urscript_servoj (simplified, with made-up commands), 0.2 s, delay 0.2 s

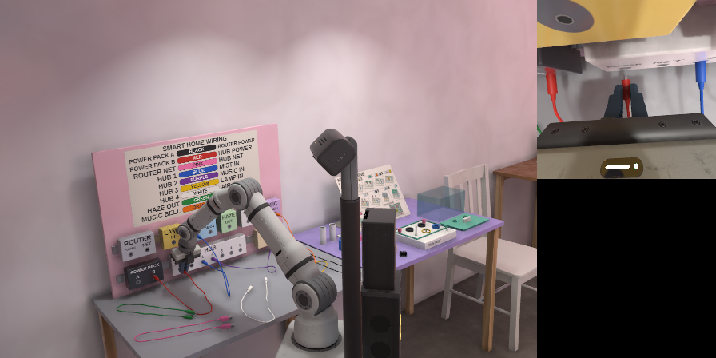R joints 26 38 88 -12 29 23, 672 -318 829, 33 -27 -91, -63 -77 0, 11. Torso joints 361. Base. Camera -231 1455 1691, 27 -93 -25, -96 -26 -6
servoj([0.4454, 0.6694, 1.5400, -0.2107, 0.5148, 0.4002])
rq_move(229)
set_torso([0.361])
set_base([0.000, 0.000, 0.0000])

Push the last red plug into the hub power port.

servoj([0.4510, 0.6995, 1.4858, -0.1985, 0.5359, 0.3823])
rq_move(254)
